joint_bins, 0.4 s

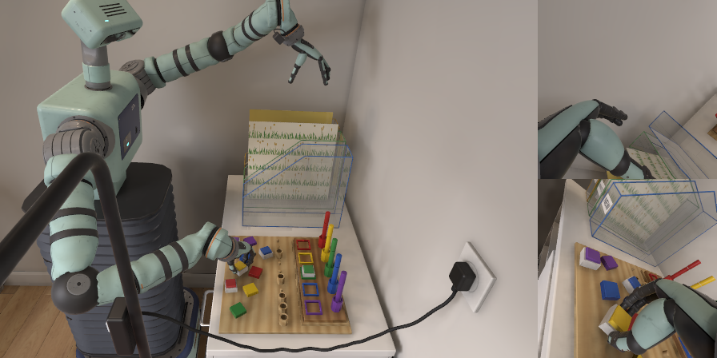R joints 16 59 -28 115 74 -57 11, 423 -242 38, 4 4 -100, 73 68 6, 28, tips 13 18 104, 20 58 106, 5 59 105. L joints 113 31 -55 58 106 -117 87, 601 36 490, 0 0 -100, -100 0 0, 81, tips 13 10 103, 18 -89 104, 3 -90 105. Torso joints 273. Camera 444 -965 799, 5 84 -54, 100 -3 5

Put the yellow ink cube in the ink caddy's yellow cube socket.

163 97 122 102 91 95 201 41 128 128 128 128 128 128 128 128 128 128 128 128 128 128 128 128 255 128 128 128 128 128 128 128 128 128 128
